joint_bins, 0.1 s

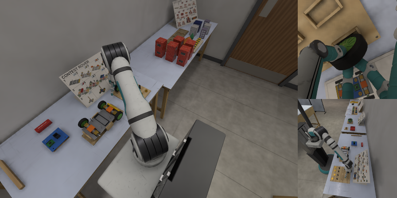R joints 31 58 75 0 47 -31, 611 -336 923, 0 0 -100, 100 0 0, 18, tips 0 -16 146, 98 -32 141, 10 14 145, -9 15 146, -97 -31 141. Torso joints 799. Base. Camera -16 123 1735, 32 -49 -81, -83 -55 0

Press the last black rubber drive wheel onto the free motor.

128 125 129 128 130 128 5 128 128 128 128 128 128 128 128 128 128 128 128 128 128 128 128 128 128 128
